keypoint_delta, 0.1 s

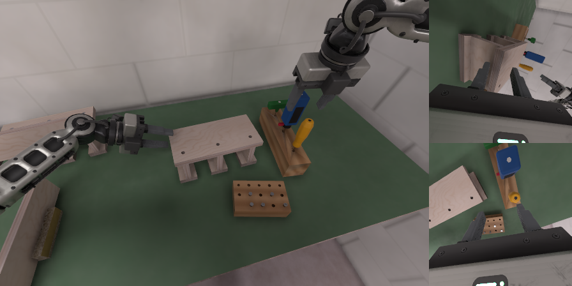R 217 271 348, 0 98 20, 100 -1 6, 64. L -145 414 366, 85 46 26, 44 -89 14, 42. Base. Head 0 50. Camera 535, 0 77 64, 100 0 0

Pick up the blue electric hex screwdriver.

R519503562501503472500504478 L485525497505458501525466507 B500500500 E501500
